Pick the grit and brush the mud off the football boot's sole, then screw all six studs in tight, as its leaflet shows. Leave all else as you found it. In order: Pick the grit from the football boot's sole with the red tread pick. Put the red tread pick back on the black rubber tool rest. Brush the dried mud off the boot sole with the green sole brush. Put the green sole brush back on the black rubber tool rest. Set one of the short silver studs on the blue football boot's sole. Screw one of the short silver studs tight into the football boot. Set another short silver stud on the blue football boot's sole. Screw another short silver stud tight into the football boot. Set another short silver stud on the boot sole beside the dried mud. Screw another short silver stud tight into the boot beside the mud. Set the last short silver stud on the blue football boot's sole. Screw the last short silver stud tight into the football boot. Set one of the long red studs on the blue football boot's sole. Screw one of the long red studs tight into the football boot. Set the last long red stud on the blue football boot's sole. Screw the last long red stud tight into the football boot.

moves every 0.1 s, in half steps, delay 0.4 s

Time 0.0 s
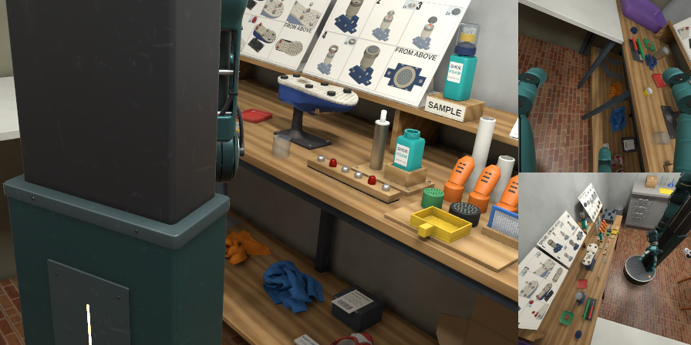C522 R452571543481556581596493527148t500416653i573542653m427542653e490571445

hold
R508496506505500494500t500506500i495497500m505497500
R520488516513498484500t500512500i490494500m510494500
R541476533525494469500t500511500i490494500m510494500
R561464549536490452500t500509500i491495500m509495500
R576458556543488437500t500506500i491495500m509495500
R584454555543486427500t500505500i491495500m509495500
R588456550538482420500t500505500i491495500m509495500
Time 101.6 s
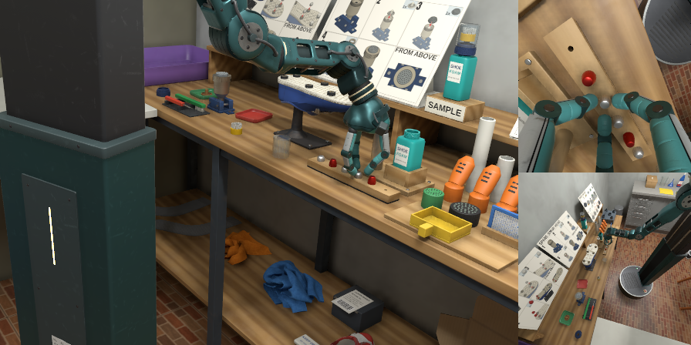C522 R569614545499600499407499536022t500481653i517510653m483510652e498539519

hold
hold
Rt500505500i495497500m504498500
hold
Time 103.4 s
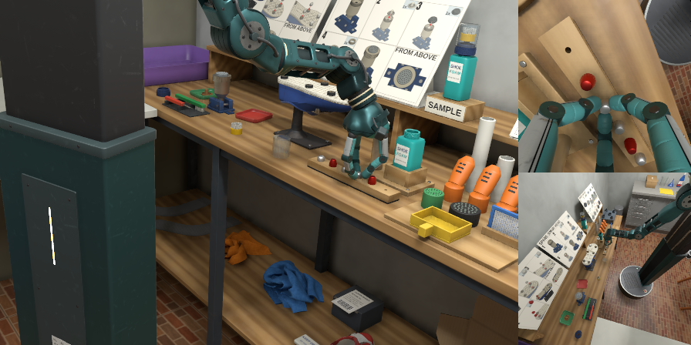C522 R569616545499600499407499536012t500486652i513507652m487507652e499538519

R497442503500496500500m507495496
R495422506500490500500i493496497m506495497
R489416514500478500500t500505498
R484420520500468500500i494496497m506495497
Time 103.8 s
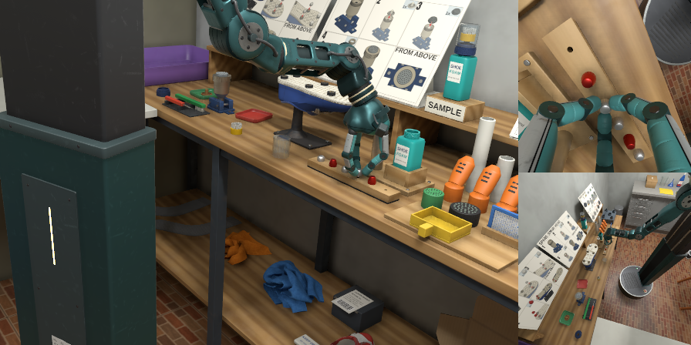C522 R569613545499600499407499536013t500486651i513508652m487508652e498539519

R480426522500462503500m506495496
R481428523502462501500t500504498m506495496
R481430523500462500500m506495497
R483430525500462500500m506495497
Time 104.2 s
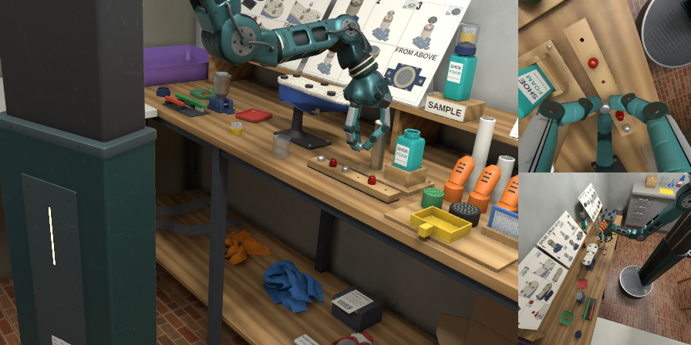C522 R567597547500600499403500525013t500486652i513508652m487508652e495541517

R483434530500464500500i494497497m506495497
R483442540502464501500m506495497
R482458560500462503500t500503499i495497498m505496498
R483474579500464500500i497498498m504496498
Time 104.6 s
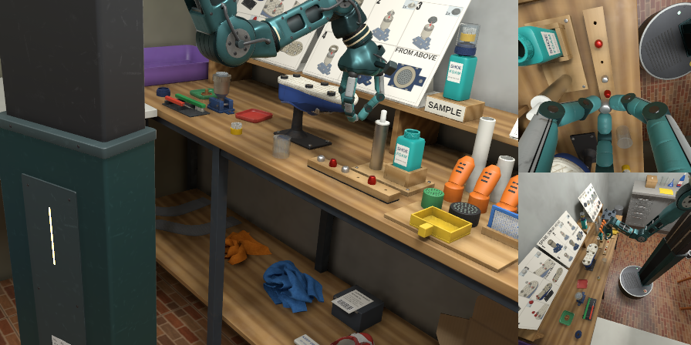C522 R563580553500600500400500495013t500486652i513508652m487508652e493542517

R485490596500466500500m504496498
R486498604502466501500m504496497
R486502607502466501500m504496497
R486504601503468500500t500504498i495497498m505495497
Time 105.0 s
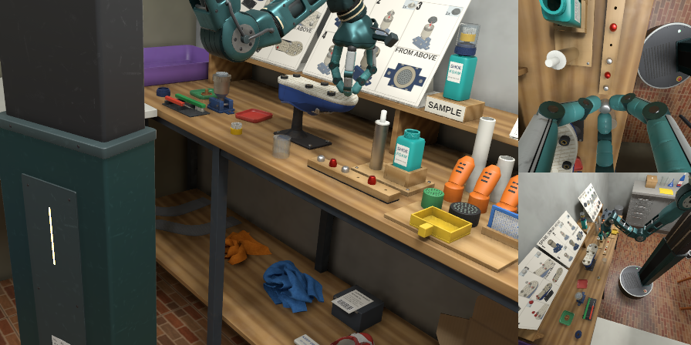C522 R560571563500600500404500471014t500485652i513508653m486508652e494540520

R489502578503476500500m505495497
R493502551503484500500i494497498m506495497
R497500523t500504498m506495497
R499500507m506495497
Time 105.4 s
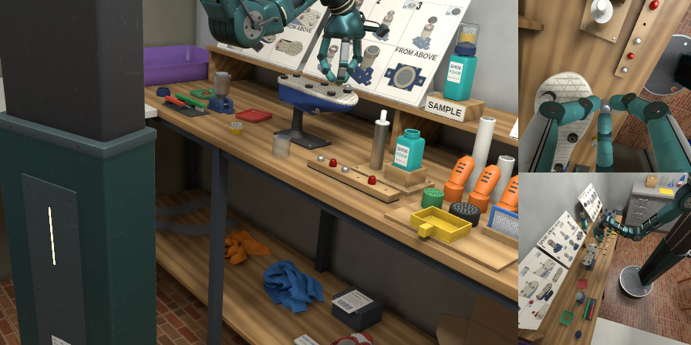C522 R557571584500600499414499449014t500485652i514508652m487508652e497535530

Rm506495497
Rm506495497
R500502500m506495496
R500510500m506494496
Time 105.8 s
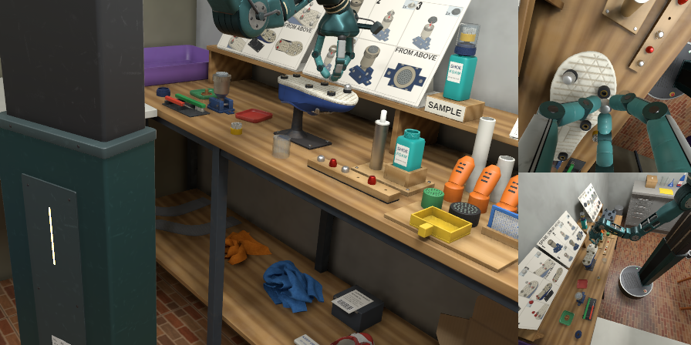C522 R555571593500600500420500440014t500486652i514508653m487508652e499532536

R500520500m506494497
R500526500m505495497
R500524500m505495497
R500520500m506494496
R498518499m506494496
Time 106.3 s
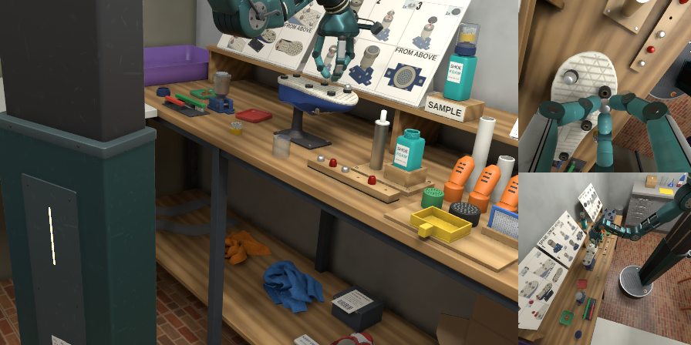C522 R555572594500600501420500441013t500486652i514508653m487508652e499532536

R500514500i495497497m505494497
R500508500m505494497
Rt500505498m504495498
R500504500500508500500m504495498
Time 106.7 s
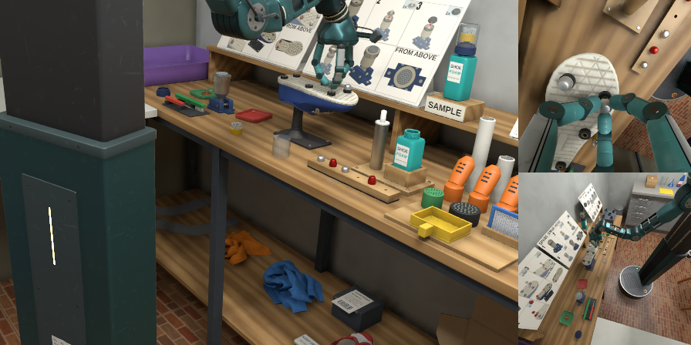C522 R555577594500600500420500441013t500486652i514508653m487508652e498532535

R500504500497546503500m504495497
R500506500495590506500m504495497
R500506500497614507500m504495497
R500504500499618507500i496497498m504495498
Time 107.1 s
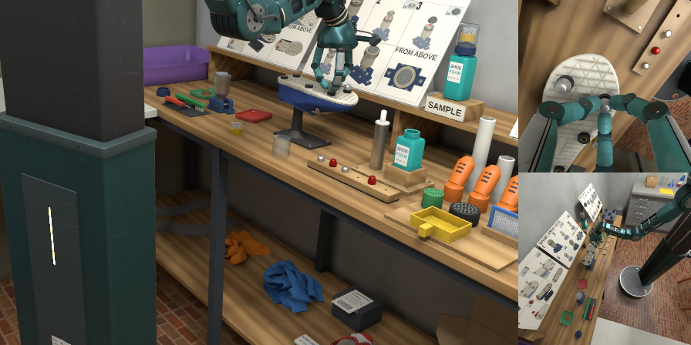C522 R555578594500600501420500441013t500485652i513508652m487507651e498533535

R500504500499618507500i496497498m504495498
R500506500499618507500i496497498m504495498
R498506499502620507500i496497498m504495498
R498504499505620507500i495497498m504495498
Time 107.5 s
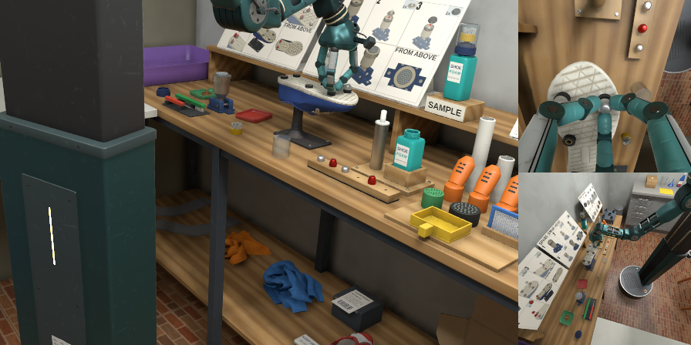C522 R556578594496600501401496489013t500485652i513508652m487507651e499529541

R498504499505618507500m504495498
R498506499506618505500i496497498m504495498
R497506500507618503500i495497498m504495498
R497504500506618502500m504495498
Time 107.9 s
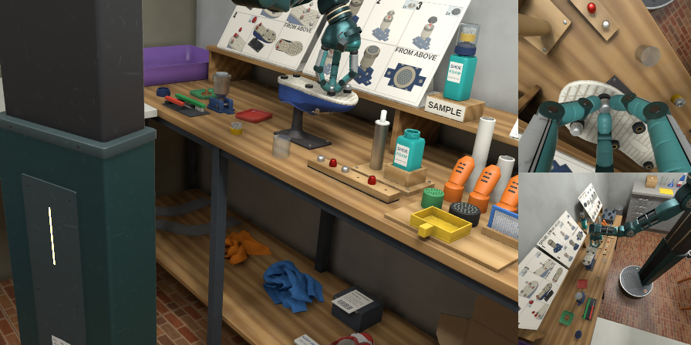C522 R556578593495600508434490574013t500486652i514508652m487507651e507514551

R496504502504618501500m504495498
R497506503504620501500m504495498
R497506503502620501500i496496498m504495498
R499506504500618503500i496496498m504495498
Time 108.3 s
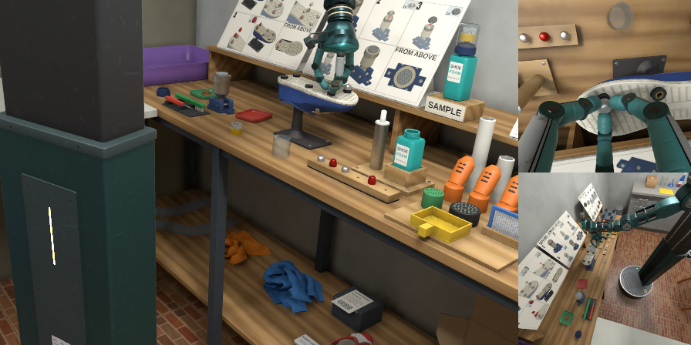C522 R556578593501599515501485599013t500486652i514508652m487507651e513506554

R502506504501618506500i496496498m504495498
R502506504502618507500i496496498m504494497
R503504503502618507500i496496498m504494497
R503504503502618507500i496496498m504494498
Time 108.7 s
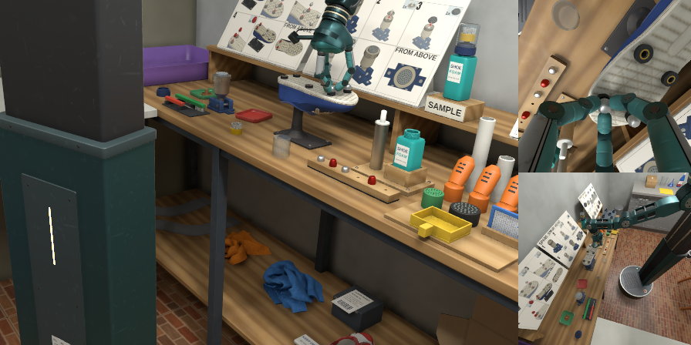C522 R555578593515598509581483556013t500486652i514508652m487507652e517504552

R503506503503618505500i496496498m503495498
R504504501505620504500i496496498m503495498
R503504500504620501500i496496498m504494498
R503506500504618501500i496496498m503494498
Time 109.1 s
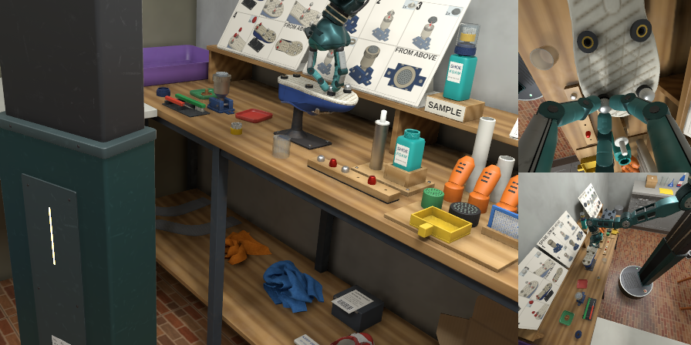C522 R555578594514599498598485486013t500485652i514508652m488507651e517508548

R503506500504618501500i497496498m503495498
R503504500503618500500i497496498m503494498
R501504498501620498500i497496498m503495498
R501506498503612497500i497496498m503495498
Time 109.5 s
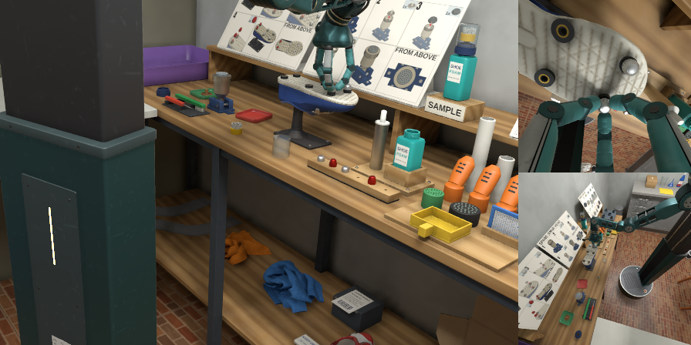C522 R555578594506599490555488417013t500485652i513508652m487507651e512519541

R501504498503572497500i497496498m503495498
R501504498501528498500i497496498m503495498
Rt500506497i497496498m503495498
Ri497496498m503495498
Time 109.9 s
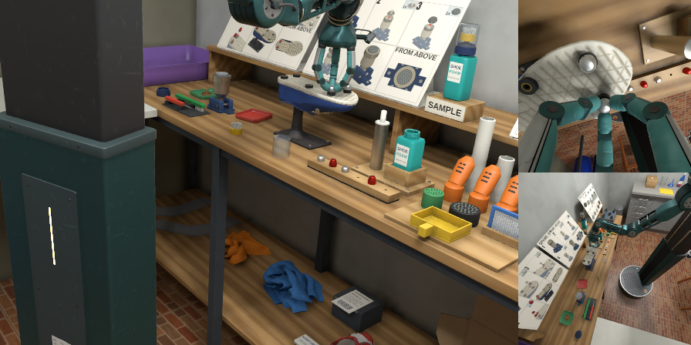C522 R555578594497599490474490404013t500485652i513508652m487507652e505527537

Rt500504498i498497499m503496498
Rt500501500i499499500m501499500
R500504500500498500500t500499500i501500500m499500500
R500504500500496500500t500498500i501501500
